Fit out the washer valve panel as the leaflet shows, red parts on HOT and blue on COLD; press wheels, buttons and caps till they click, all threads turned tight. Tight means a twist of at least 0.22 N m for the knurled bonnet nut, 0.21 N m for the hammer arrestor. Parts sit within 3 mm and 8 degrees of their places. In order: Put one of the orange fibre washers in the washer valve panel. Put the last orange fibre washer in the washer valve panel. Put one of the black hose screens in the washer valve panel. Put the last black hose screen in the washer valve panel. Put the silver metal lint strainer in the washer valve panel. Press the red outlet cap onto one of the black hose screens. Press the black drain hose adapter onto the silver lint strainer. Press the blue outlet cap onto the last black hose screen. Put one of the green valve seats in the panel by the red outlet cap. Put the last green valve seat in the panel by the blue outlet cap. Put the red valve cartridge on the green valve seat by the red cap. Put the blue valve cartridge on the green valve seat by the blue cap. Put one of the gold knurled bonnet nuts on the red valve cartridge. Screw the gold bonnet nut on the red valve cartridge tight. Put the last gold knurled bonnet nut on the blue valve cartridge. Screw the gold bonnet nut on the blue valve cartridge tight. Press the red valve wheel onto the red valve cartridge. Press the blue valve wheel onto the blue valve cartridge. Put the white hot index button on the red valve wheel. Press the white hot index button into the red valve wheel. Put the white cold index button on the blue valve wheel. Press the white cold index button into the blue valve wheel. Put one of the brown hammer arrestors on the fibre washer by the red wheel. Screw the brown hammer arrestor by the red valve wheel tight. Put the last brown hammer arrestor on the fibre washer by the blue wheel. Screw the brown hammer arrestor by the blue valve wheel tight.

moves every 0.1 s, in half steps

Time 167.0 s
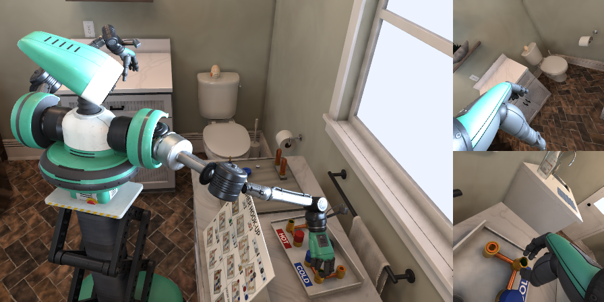C534 R594753451500600500522500402024t515528624i524567625m506566625r490541562l478539557e511671459 L401664631500600499480499402096t515512623i521394624m504394625r487393622l472396602e325661596

Rr500500502
Rr500500502
Rt500499500i500501500m500501500r500500502
R498488510500498502500t500498500i500502500m500502500r500500502
R497472524500496502500
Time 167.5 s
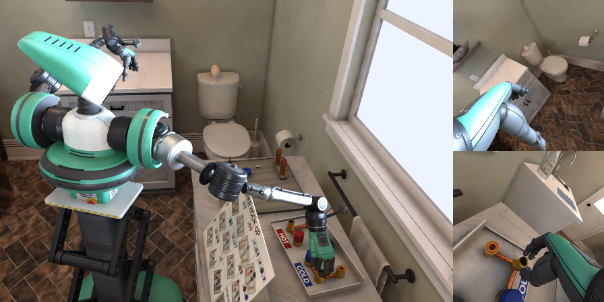C534 R594752452500600500522500403025t515527625i524567625m506567625r490541565l479539559e511671459 L401664631500600499480499402096t515512623i521394624m504394625r487393622l472396602e325661596

R496460550500488500500
R496458580500476500500
R495464602500468500500
R496474614500464500500e502496504
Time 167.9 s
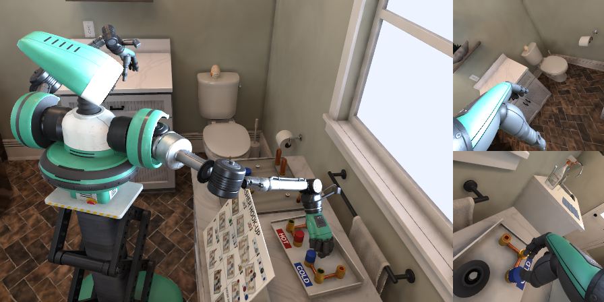C534 R593743468500600499538499407028t515526625i524568625m506568625r490541566l479539559e510667458 L401664631500600499480499402096t515512623i521394624m504394625r487393622l472396602e325661596

R498484616500462500500
R502490616502460500500
R500492616502458500500
R500494618500458500500
